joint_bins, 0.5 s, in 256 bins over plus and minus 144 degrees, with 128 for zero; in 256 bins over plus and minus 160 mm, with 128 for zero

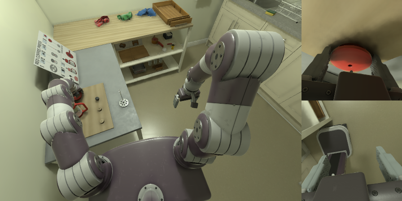R joints 19 -1 27 124 0 30 -19, 310 -273 205, 0 0 -100, 0 -100 0, 94. L joints 19 73 13 43 -15 32 -146, 635 420 27, 27 23 -93, -66 75 0, 81. Torso joints 789. Base. Camera 10 -14 800, 51 -12 -85, -22 -98 0

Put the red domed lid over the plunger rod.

128 128 128 128 128 128 128 255 128 124 129 131 129 128 127 192 128 128 128 128
